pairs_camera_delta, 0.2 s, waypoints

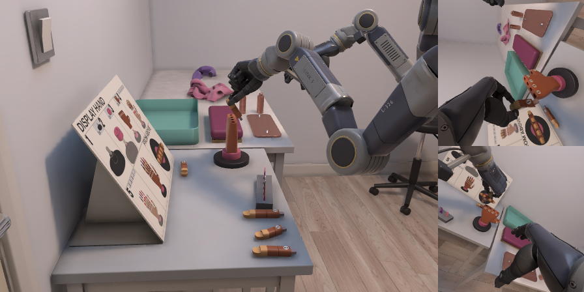R 269 -192 1177, -20 90 39, -98 -21 0, 96, tips 15 -12 123, 21 106 124, 4 106 125, -13 107 122, -28 104 102. L 35 -127 1058, -70 68 23, 8 39 -92, 7, tips 15 -30 124, 16 -59 126, 7 -45 62, -10 -43 55, -22 -42 51. Base. Camera 494, 0 -92 -38

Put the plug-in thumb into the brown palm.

R: position x=+0 y=+0 z=+0 | L: position x=+18 y=-51 z=+63 rotation rx=-1.3 ry=-5.5 rz=+15.5 grip=-7 thumb thumb_x=+1 thumb_y=-11 thumb_z=-4 index index_x=+1 index_y=+12 index_z=-3 middle middle_x=+0 middle_y=+0 middle_z=+0 ring ring_x=+0 ring_y=+0 ring_z=+0 little little_x=+1 little_y=+1 little_z=+1 | base forward=+0 left=+0 turn_left=+0.0
